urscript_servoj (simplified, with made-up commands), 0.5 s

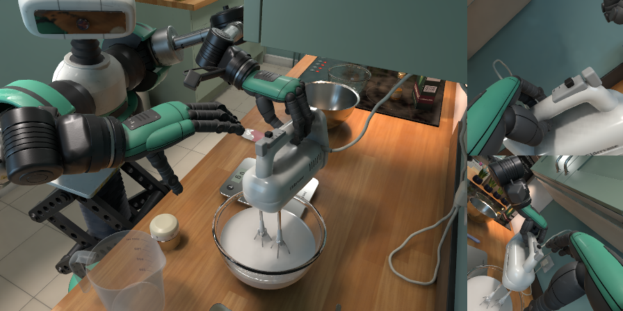R joints 91 91 -51 108 137 -56 -40, 460 -283 322, 43 40 -81, 42 70 57, 96, tips 15 -13 123, 21 106 124, 4 106 125, -13 107 122, -28 104 102. L joints 117 13 -85 93 46 -71 72, 575 -127 275, 49 -14 -86, -83 25 -51, 0, tips 14 -40 121, 24 -52 122, 5 -49 122, -10 -44 56, -22 -42 51. Torso joints 228. Base. Camera 631 -658 632, -25 76 -61, 95 31 0
right: servoj([1.5965, 1.5892, -0.8912, 1.8925, 2.3950, -0.9827, -0.6991])
right: rq_move(0)
right: set_thumb([0.015, -0.013, 0.123])
right: set_index([0.021, 0.106, 0.124])
right: set_middle([0.004, 0.106, 0.125])
right: set_ring([-0.013, 0.107, 0.122])
right: set_little([-0.028, 0.104, 0.102])
left: servoj([2.0460, 0.2256, -1.4750, 1.6214, 0.8098, -1.2452, 1.2594])
left: rq_move(255)
left: set_thumb([0.014, -0.040, 0.121])
left: set_index([0.024, -0.052, 0.122])
left: set_middle([0.005, -0.049, 0.122])
left: set_ring([-0.010, -0.044, 0.056])
left: set_little([-0.022, -0.042, 0.051])
set_torso([0.228])
set_base([0.000, 0.000, 0.0000])

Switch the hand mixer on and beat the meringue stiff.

right: servoj([1.5957, 1.5941, -0.8924, 1.8955, 2.3991, -0.9810, -0.7025])
right: set_index([0.021, 0.105, 0.125])
right: set_little([-0.028, 0.104, 0.103])
left: servoj([2.0364, 0.3686, -1.4458, 1.7795, 0.8224, -1.2712, 1.2581])
left: set_thumb([0.020, -0.074, 0.101])
left: set_index([0.019, -0.034, 0.112])
left: set_middle([0.005, -0.039, 0.117])
left: set_ring([-0.010, -0.043, 0.056])
left: set_little([-0.021, -0.041, 0.052])
set_base([0.000, 0.000, -0.0001])
